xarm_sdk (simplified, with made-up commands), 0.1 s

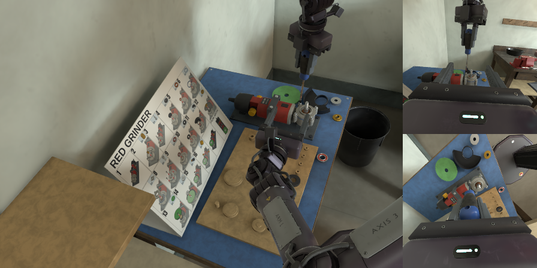R 422 -224 222, 3 5 -100, -88 47 0, 33. L 411 -53 192, 0 -100 1, -100 0 0, 75. Base. Camera 268 607 898, 36 -55 -75, -90 -43 -12
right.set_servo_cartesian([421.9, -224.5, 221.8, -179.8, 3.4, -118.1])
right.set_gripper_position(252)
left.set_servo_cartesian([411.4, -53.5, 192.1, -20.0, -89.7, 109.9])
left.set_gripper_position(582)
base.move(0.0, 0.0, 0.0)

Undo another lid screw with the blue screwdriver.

right.set_servo_cartesian([421.8, -225.1, 218.1, -180.1, 3.2, -88.6])
right.set_gripper_position(3)
left.set_servo_cartesian([412.3, -53.8, 191.8, -9.3, -89.7, 99.2])
